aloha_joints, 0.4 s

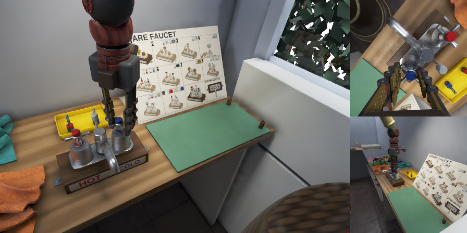R joints -33 18 39 92 0 29 -123, 475 285 997, 1 0 -100, 41 91 1, 34. Torso joints 380. Camera 57 256 1350, 76 -20 -62, -19 -98 9
[-0.571, 0.317, 0.683, 1.613, -0.007, 0.515, -2.143, 0.26, 0.380]

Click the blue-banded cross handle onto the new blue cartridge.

[-0.572, 0.332, 0.690, 1.607, -0.006, 0.500, -2.142, 0.17, 0.380]
